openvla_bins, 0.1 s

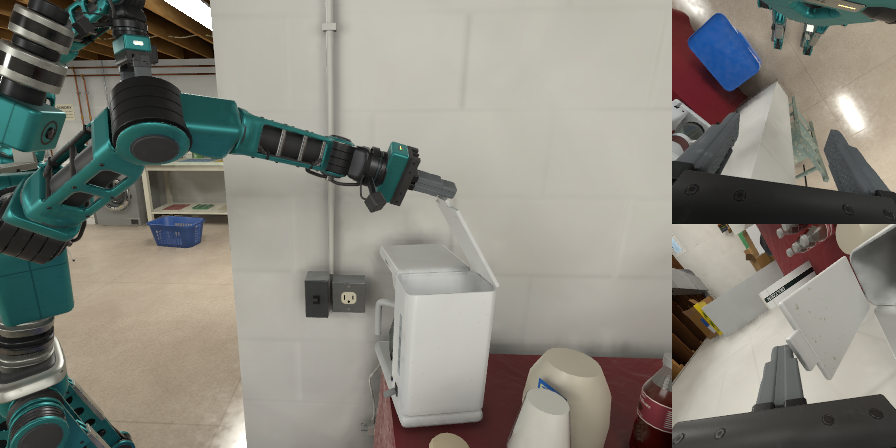R 199 -62 669, 96 26 9, -27 77 58, 0. L -426 -266 810, 0 97 26, -67 -19 72, 94. Camera 585, -1 -97 -26

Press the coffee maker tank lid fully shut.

119 136 129 126 126 132 0 128 128 128 128 128 128 255
